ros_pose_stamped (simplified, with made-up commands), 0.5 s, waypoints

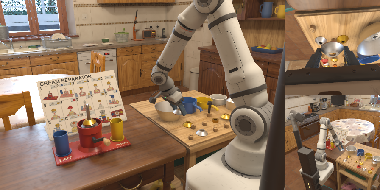R 451 -84 136, -7 -50 -86, 99 -14 0, 57. Base. Camera -256 676 582, 75 -57 -33, -61 -79 -3
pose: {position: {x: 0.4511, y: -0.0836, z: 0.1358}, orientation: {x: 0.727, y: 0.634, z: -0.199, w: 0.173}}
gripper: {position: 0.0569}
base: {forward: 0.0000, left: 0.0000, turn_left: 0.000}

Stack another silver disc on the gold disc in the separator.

pose: {position: {x: 0.5348, y: 0.0863, z: 0.1903}, orientation: {x: 0.711, y: 0.652, z: -0.196, w: 0.177}}
gripper: {position: 0.0490}
